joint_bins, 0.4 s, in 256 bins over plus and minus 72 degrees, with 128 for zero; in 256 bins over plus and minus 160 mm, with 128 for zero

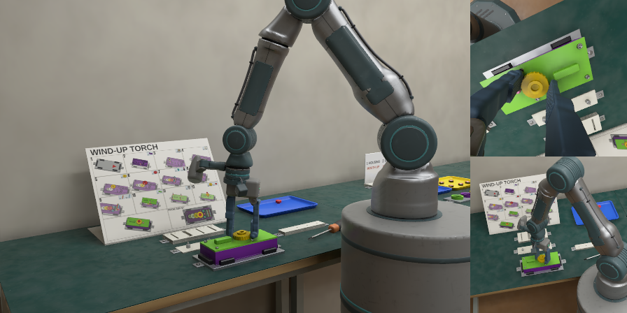R joints -37 28 130 4 16 81, 367 260 863, 6 7 -100, 74 67 9, 46. Torso joints 181. Base. Camera -553 1026 1245, 76 -64 -15, -65 -76 -2

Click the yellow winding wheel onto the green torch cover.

128 123 128 127 134 129 158 128 128 128 128
